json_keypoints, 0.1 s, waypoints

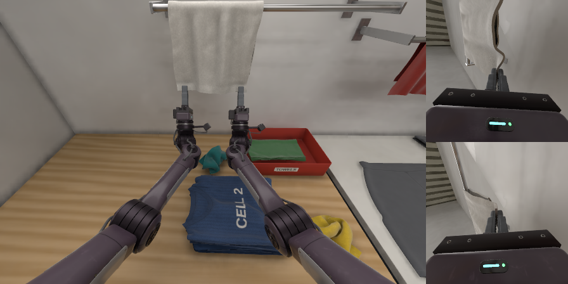R 769 -107 391, 57 -1 82, 82 0 -57, 3. L 770 109 394, 57 0 82, 82 -1 -57, 3. Base. Head 0 40. Camera 143 0 660, 76 0 -65, 0 -100 0
{"right": {"points": [700.5, -106.3, 292.2, 759.4, -107.0, 397.4, 778.5, -107.0, 384.2]}, "left": {"points": [701.8, 109.2, 295.0, 779.8, 108.7, 386.9, 760.8, 108.9, 400.1]}, "base": [0.0, 0.0, 0.000], "head": [0.001, 0.700]}

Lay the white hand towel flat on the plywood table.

{"right": {"points": [695.3, -107.9, 294.6, 758.3, -108.6, 397.2, 774.5, -108.6, 385.3]}, "left": {"points": [696.8, 110.9, 298.2, 776.0, 110.2, 388.9, 759.8, 110.2, 400.8]}, "base": [-0.4, 0.9, 0.000], "head": [0.001, 0.705]}
